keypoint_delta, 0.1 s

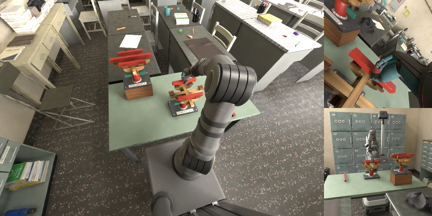R 145 540 563, -4 100 2, -27 -3 96, 16, tips 13 25 105, 18 53 106, 3 53 105. Base. Head -15 57. Camera 763, 0 84 55, 100 0 0

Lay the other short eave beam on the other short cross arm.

R500509501496500513504501485t500509498i500495499m500496498 B500500500
